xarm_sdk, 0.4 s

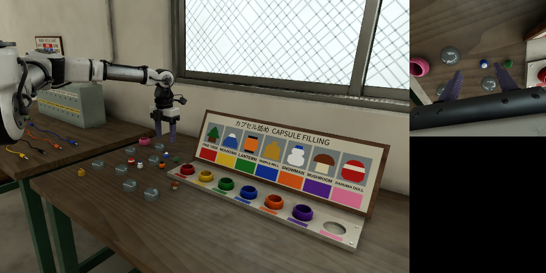R 809 181 73, 1 -1 -100, 2 -100 1, 62. Base. Camera 137 -526 416, 75 58 -33, 62 -79 2
arm.set_servo_cartesian([808.9, 181.2, 73.4, 179.5, -0.6, 1.1])
arm.set_gripper_position(482)
base.move(0.0, 0.0, 0.0)

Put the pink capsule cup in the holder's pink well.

arm.set_servo_cartesian([821.3, 284.1, 72.8, 180.0, -0.7, 1.1])
base.move(-0.2, 0.2, 0.0)
